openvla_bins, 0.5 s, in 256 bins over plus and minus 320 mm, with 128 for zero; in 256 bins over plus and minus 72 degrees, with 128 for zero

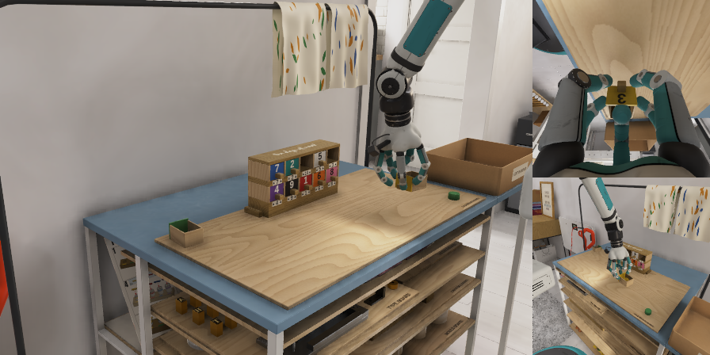R 339 0 1311, 20 87 44, 22 -48 85, 42, tips 0 -35 147, 32 -10 147, 19 25 147, 13 -17 93, -28 -11 147. Base. Camera 487, 1 -96 -30

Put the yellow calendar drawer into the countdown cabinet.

117 120 136 131 62 107 44 128 128 128 128 128 128 128 128 128 128 128 128 128 128 128 128 128 128
